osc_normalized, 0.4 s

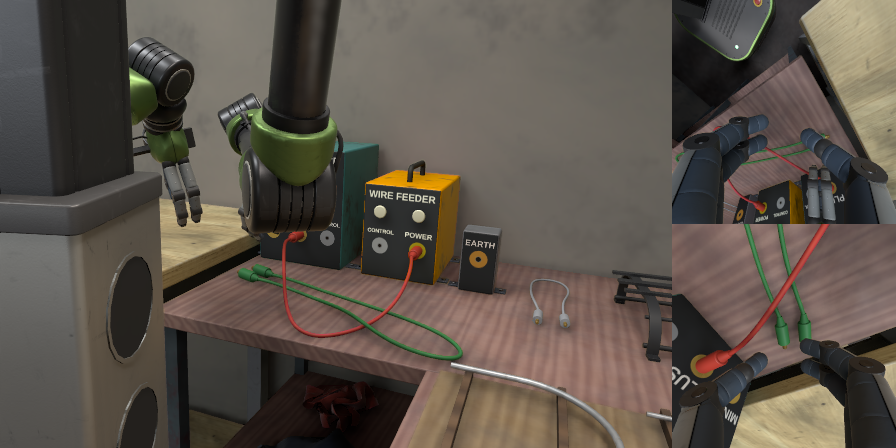R 602 -84 956, 15 10 -98, -75 66 -5, 33, tips 0 -26 145, 12 25 147, -12 24 147. L 424 22 1024, 11 -18 -98, 86 51 0, 33, tips 0 26 145, 12 -24 147, -12 -24 147. Base. Camera -425 -260 1219, 97 4 -23, 5 -100 4

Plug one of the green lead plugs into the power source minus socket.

[0.058, 0.008, -0.363, -0.074, -0.027, 0.062, 0.48, 0.000, 0.000, 0.000, 0.000, 0.000, 0.000, 0.000, 0.000, 0.000, 0.000, 0.002, 0.000, 0.000, 0.000, 0.000, 0.48, 0.000, 0.000, 0.000, 0.000, 0.000, 0.000, 0.000, 0.000, 0.000, 0.000, 0.000, 0.000]
